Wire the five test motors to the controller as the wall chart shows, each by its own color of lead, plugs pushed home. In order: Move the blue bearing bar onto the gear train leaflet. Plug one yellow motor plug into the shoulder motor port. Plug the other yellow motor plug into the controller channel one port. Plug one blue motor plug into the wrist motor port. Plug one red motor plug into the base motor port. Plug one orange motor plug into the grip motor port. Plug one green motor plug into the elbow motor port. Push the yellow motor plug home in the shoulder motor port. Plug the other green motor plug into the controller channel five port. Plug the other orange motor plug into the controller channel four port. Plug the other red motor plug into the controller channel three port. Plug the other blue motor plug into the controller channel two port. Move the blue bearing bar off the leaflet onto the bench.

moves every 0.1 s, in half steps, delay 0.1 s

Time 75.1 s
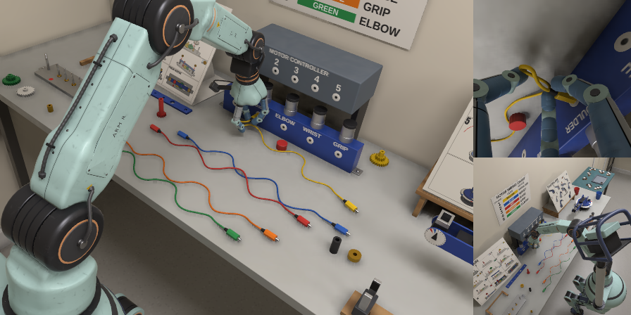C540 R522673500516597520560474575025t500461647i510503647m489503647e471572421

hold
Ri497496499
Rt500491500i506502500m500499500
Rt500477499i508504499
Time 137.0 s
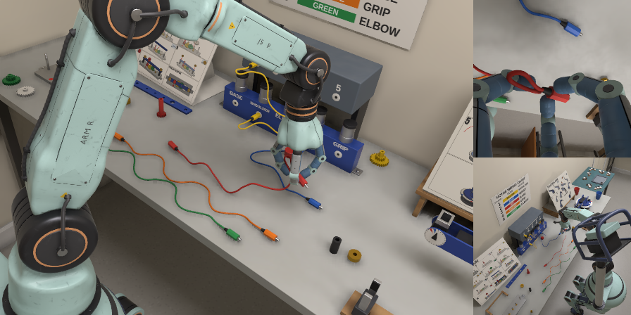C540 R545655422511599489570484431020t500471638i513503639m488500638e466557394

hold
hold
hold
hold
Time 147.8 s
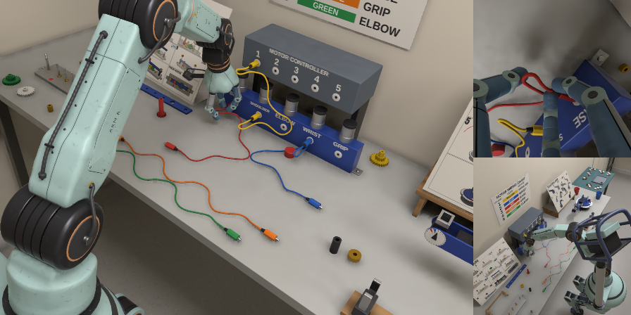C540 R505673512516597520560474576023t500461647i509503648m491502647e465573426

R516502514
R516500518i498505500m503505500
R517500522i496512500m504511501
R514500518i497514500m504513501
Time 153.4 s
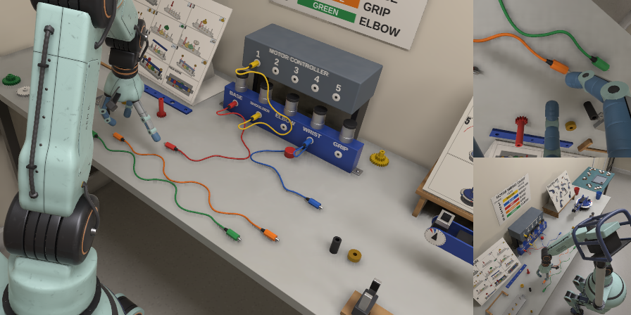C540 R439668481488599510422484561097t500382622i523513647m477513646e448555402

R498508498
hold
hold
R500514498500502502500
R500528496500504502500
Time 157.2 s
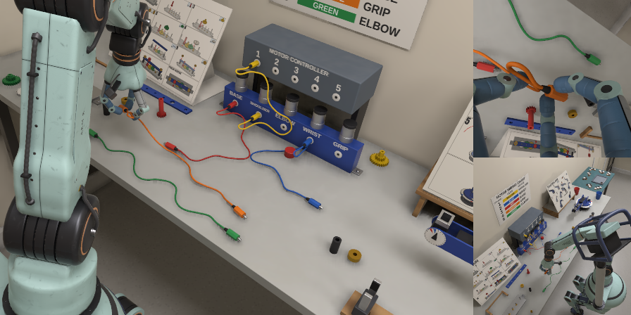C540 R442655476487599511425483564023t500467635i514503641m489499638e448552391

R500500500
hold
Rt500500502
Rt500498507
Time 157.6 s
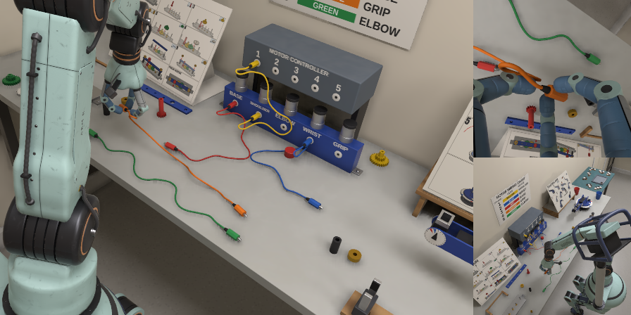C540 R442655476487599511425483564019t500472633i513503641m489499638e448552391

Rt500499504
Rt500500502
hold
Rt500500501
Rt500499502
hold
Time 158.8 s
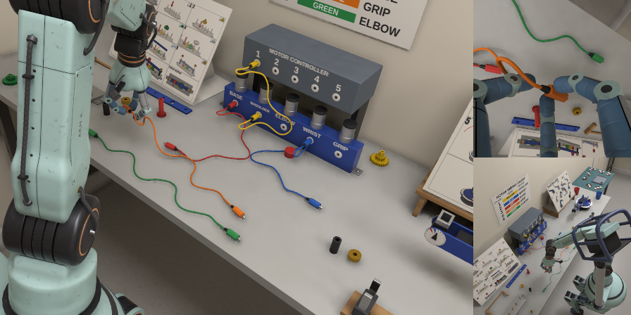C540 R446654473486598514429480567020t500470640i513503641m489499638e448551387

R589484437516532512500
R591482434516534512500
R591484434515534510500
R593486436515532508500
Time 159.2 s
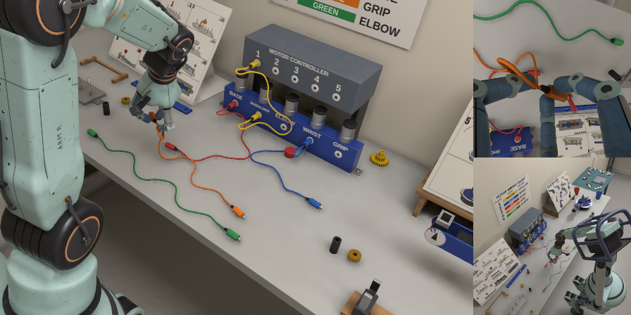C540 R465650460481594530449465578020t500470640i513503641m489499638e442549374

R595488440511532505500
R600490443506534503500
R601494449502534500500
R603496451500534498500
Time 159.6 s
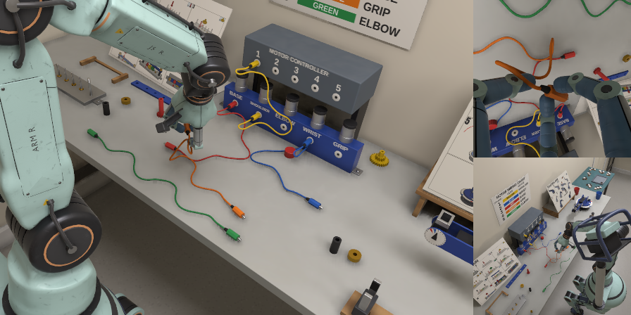C540 R487647448485589543472454584020t500470640i513503641m489499638e434549375

R601496453498534500500
R603496453498534500500
R605496455498534498500
R605496455498534498500
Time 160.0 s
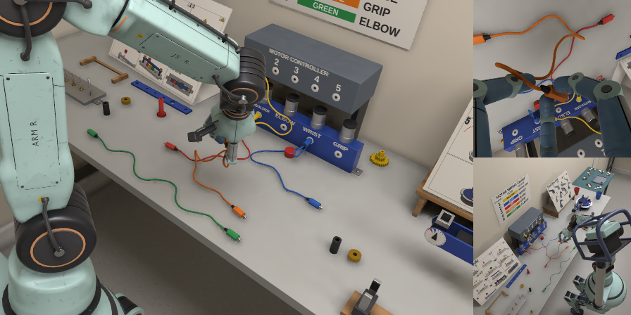C540 R510646437496589546494454589020t500470640i513503641m489499638e439549382

R606500463500536498500
R608506477500536498500
R607518503498536500500
R602530530498538500500
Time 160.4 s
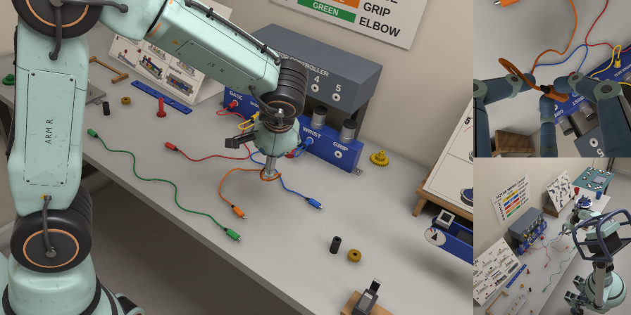C540 R533646429509589545517454587020t500470640i513503641m489499638e451551386

R597536551500536498500
R592538561500534498500
R588538564500534498500
R582538560502532498500
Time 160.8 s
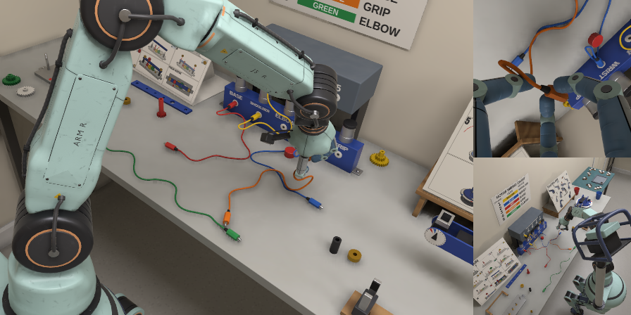C540 R555653438519589541540455580020t500470640i513503641m489499638e468557391

R565530550502526498500
R545522537500518498500
R525512521
R507504509502502498500
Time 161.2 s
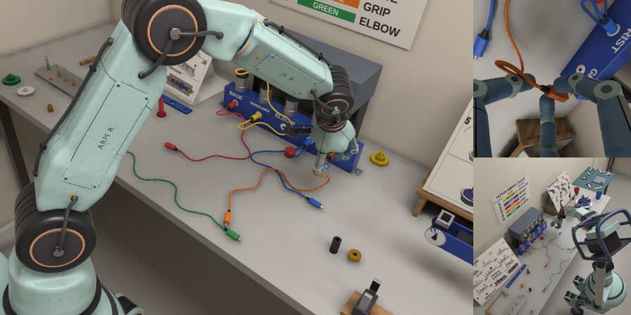C540 R569659448527589536554455571020t500470640i513503641m489499638e479564397

hold
hold
R499518506498498500500
R496536515496492502500
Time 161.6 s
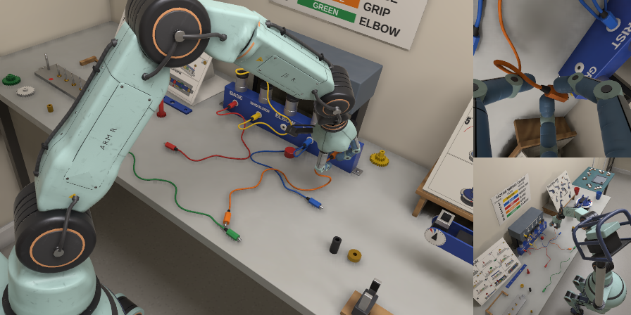C540 R570660449528589536555454570020t500470640i513503641m489499638e480564398

R497552527495486507500
R502558534493484507500
R510546535493486507500
R518524532495488505500
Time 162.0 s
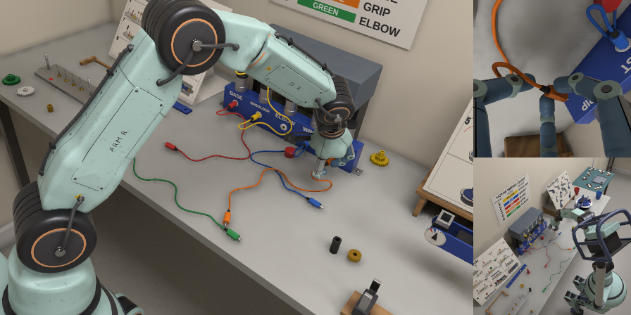C540 R570670454522591535550459576020t500470640i513503641m489499638e486570402

R520510528496490502500
R517504524498494500500
R512500515498498500500
R505500505
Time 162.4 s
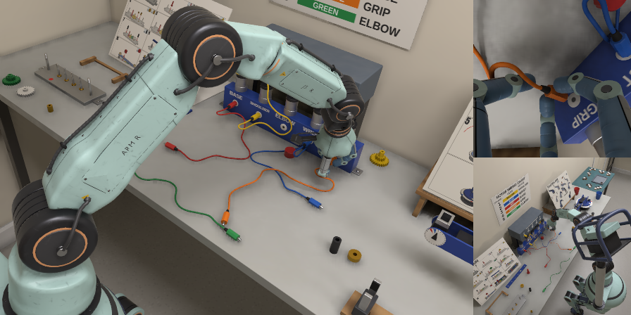C540 R573674460517593533545463581020t500470640i513503641m489499638e492577406

hold
hold
R500500502502500500500
R502502504
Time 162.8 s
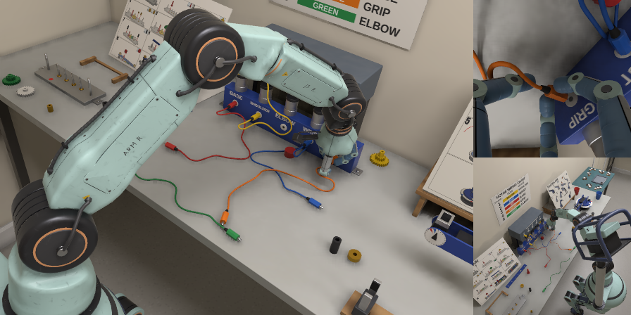C540 R574674461517593532545464582020t500470640i513503641m489499638e492577406

R505502507502498500500
R507500509
R507502509
R509502511
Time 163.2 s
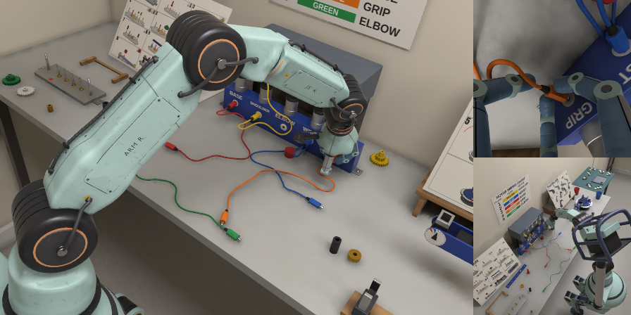C540 R575674462516593534544463581020t500470640i513502640m489499638e493578407

R510502513
R510502515
R512500515
R509500511
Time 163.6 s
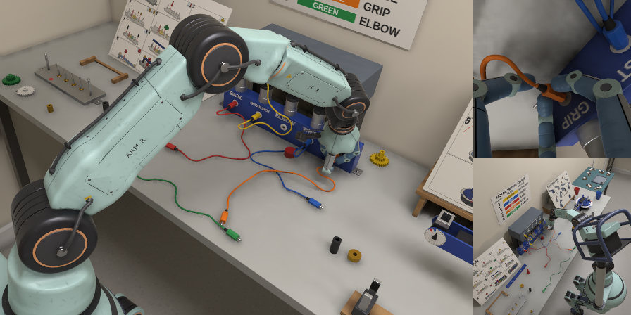C540 R576674464516593534544463582021t500470640i514499639m490495636e495580408

R502502504
R498502496t500498502
Rt500499501
R500500500i486500493m511504496
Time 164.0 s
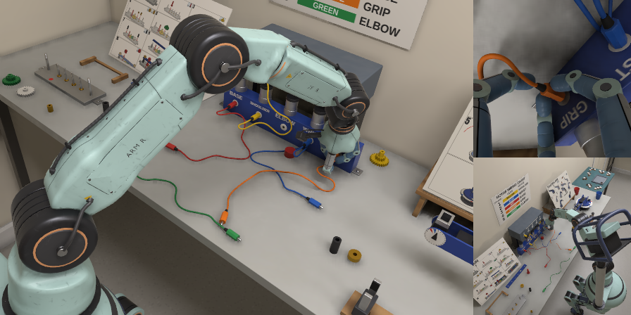C540 R576674464516593534544462581021t500470641i514499639m490495636e494580407

Rt500501499i486499493
hold
Rt500499501i503503499m492504504
Rt500497503i506506499m490509505
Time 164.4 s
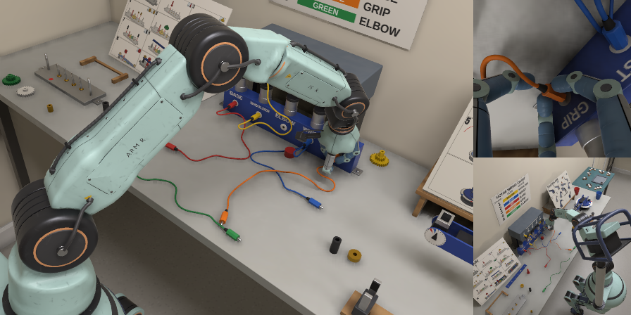C540 R576674464516593534544463581021t500470641i514500639m489496636e494580407

Rt500497503i505508499m491512505
Rt500498501i507508500m492513504
Ri506504502m492513503
Rt500498501i504500502m492513503
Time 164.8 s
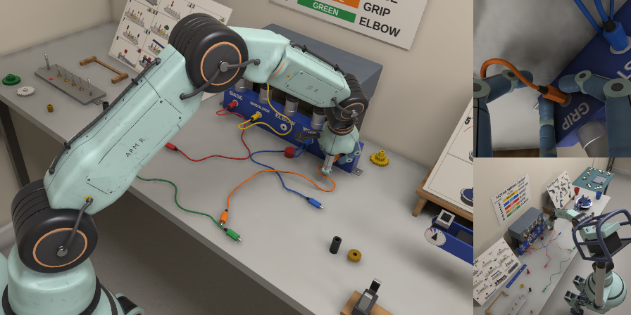C540 R576675463517593534545462581032t500467644i519508638m482502640e494579407

Rt500497502i501498502m492513503
Rt500495503m492512503
Rt500496502m491512502
hold
Rm490511503
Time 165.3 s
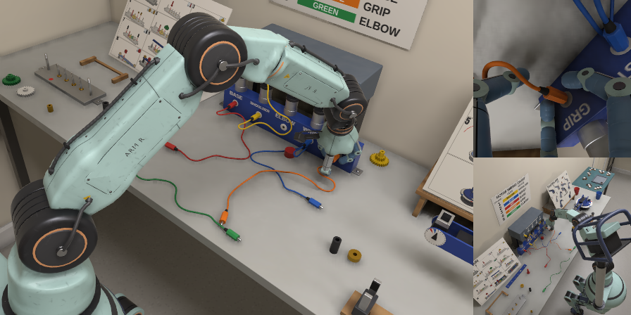C540 R575675463517593534545462581040t500461647i523507641m479505640e494579407

Rm488512504
Rm487512505
Rm487513505
R504498501496502500500m487514505
R500496496494508503500m489515504
R493494491491512505500m492514502
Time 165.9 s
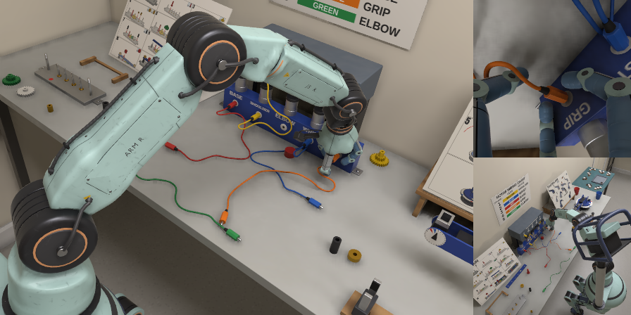C540 R575674463518593532547463580045t500461647i523507641m473507644e493579407

R488494485489516507500m499510500
R486496486489516507500m506501497
R486496486491514505500i498501502
R491496491494510503500i496502503m504498498
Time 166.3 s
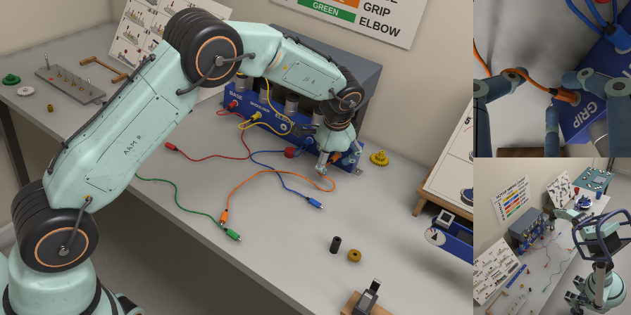C540 R573673460516596523558472576048t500461647i523507641m472516643e492578408

Ri495501503
Ri497501503
Ri499501503
Ri498500502m502502501
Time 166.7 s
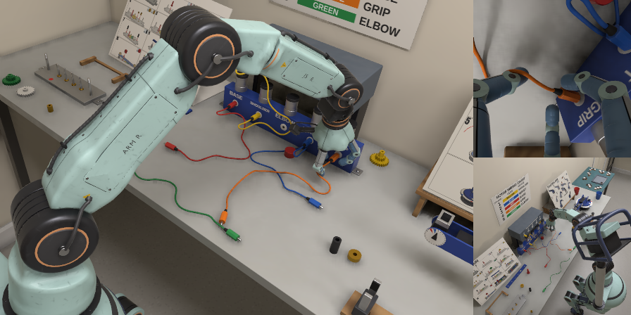C540 R572673459516596521560473575044t500461647i519509645m474515642e491577408

Ri492497501m508498502
Rm507496502
Ri492496501m506494502
Ri493496500m506494502
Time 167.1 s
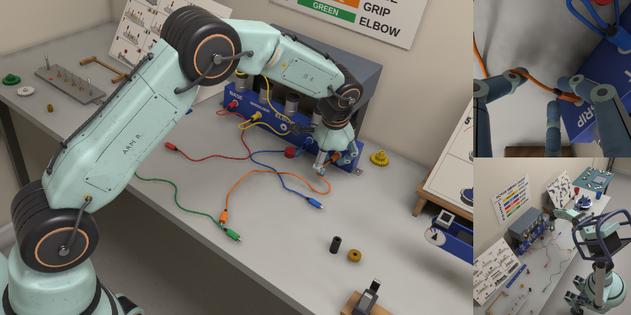C540 R572673459516596521560473575035t500461647i513507647m480513644e491577408

Ri493496499m507495501
Ri491495497m507495501
Ri491495496m507496501
Ri491496495m508496500
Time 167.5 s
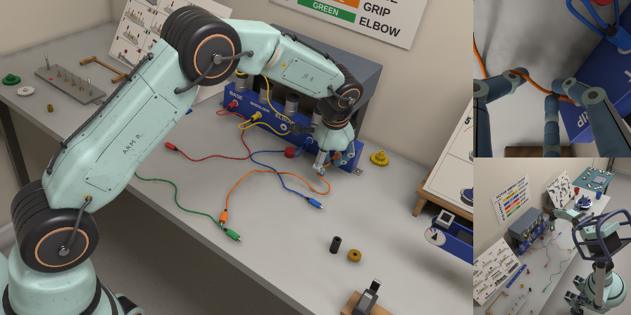C540 R572673459516596521560473575025t500461647i506503647m486507647e491577408

Ri493499495m509498500
Ri495501496m509499500
Ri497504497m512500498
Ri496505497m512500497
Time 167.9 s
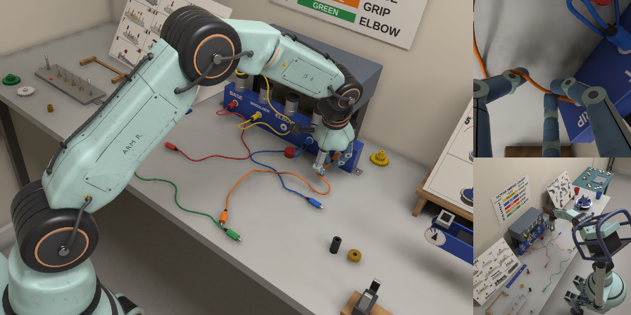C540 R572673459516596521560473575023t500461647i507503646m488505650e491577408

Ri495505498
R502500502
R505502507
R509502511
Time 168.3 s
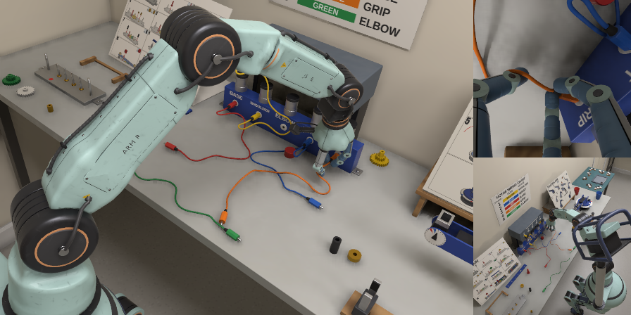C540 R572673459516596521560473575024t500461647i510504646m491505649e491577408

R512500517
R515500520
R519500524i493503501
R519500522i488506500
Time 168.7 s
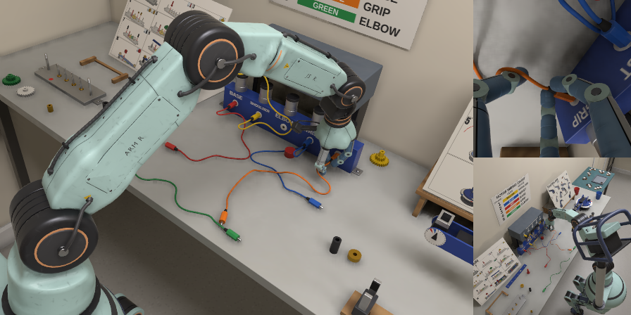C540 R573673461515597521561474575023t500461647i510499645m491497648e493579409

Ri486507500
R502502504i489509501
R493502489i492511501
R490502485i495513500
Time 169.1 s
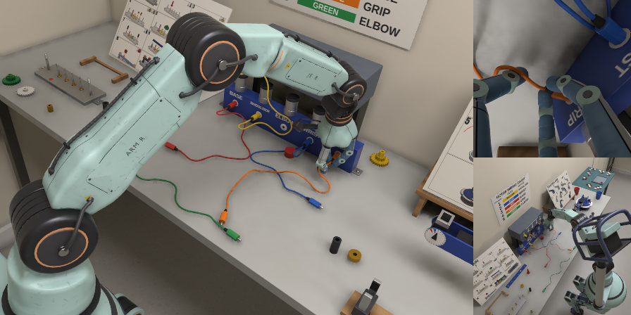C540 R574673462516596521560474575023t500460647i508498648m489497649e493580410

R493502491
hold
hold
Ri497497496
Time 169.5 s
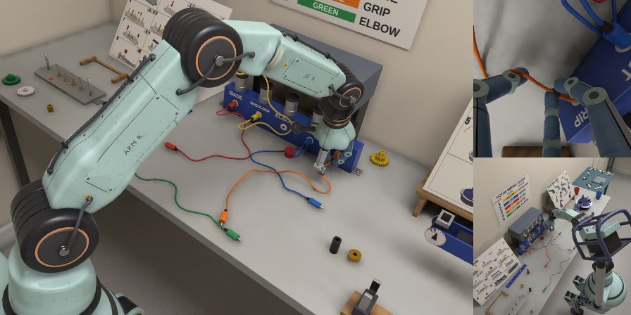C540 R573673460516596521560473575024t500461647i509506649m490505650e492578408

Rt500477500i507504500m493504500
Rt500482501i507504500
Rt500475498i506506499m493504500
Rt500475496i507507500m493505500
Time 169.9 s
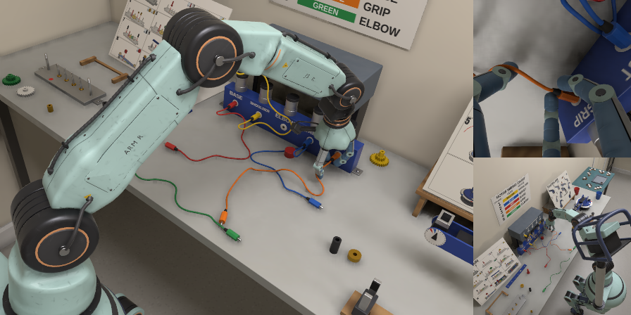C540 R573673460516596521560473575042t500447648i515508648m485507650e492578408

R500500498t500475495i508505501m492505500
Rt500478493i506502500m494504499
Rt500483494m497502498
Rt500487495i501500499m499501498
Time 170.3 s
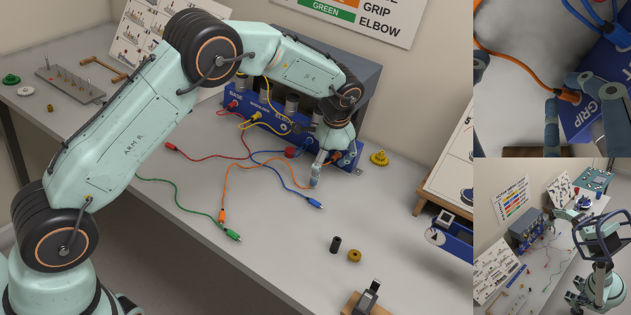C540 R573673460516596521560473575074t500416641i522513648m478512649e492578408

Rt500491497
Rt500493497m499501499
Rt500493497
Rt500494497
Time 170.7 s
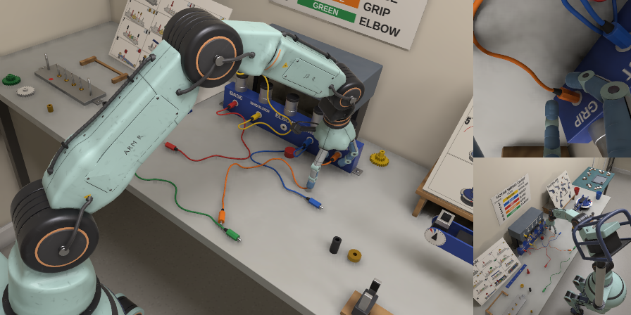C540 R573673460516596521560473575083t500404636i523513647m478513647e492578408

Rt500494498
R495490495t500494497
R488470487t500494497
R476448471498500502500t500493495
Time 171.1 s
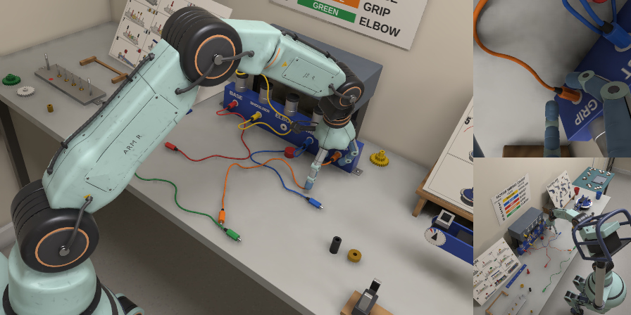C540 R572671459516596521560473575089t500396633i523513647m477513647e491577408

R462434450495500505500t500493495
R457420445493500505500t500493494
R464404454494500503500t500493494
R474392467496502502500t500495495
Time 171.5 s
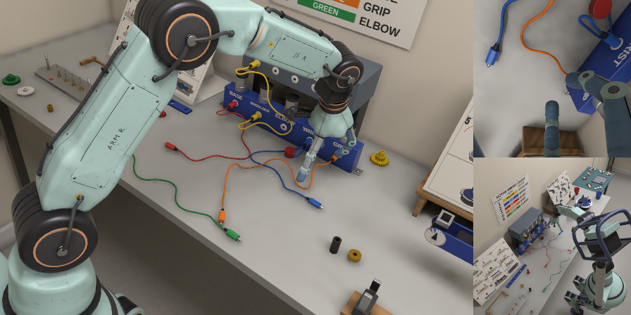C540 R564655449514597518561477576095t500386626i523513647m477513647e482568402

R481386480498506500500
R477406481500518500500
R460444469500538500500
R446480458500552500500
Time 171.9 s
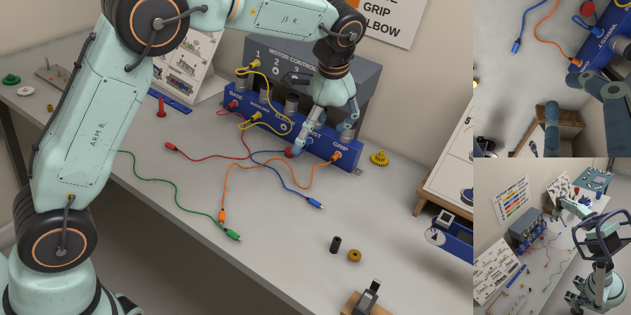C540 R559634444516597517568477569097t500383622i523513647m477513647e472560396

R442506457498554502500
R442520455498554502500
R444524454498556502500
R442524453499556504500
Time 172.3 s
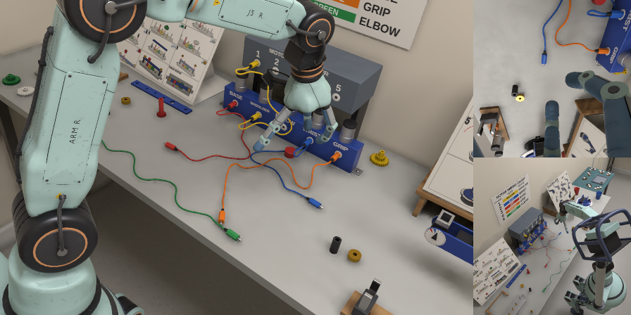C540 R547636433521597508591478535098t500383622i523513647m477513647e459554391

R442524455499556504500
R442524455499556504500
R442522455499556504500
R442526453500556504500
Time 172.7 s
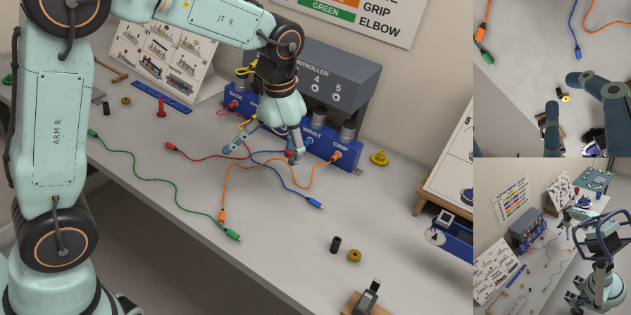C540 R534641423520598499598480495097t500383622i523513647m477513647e449551386

R440532453500556504500
R440546451500554502500
R437566449500548502500
R444578454500538502500
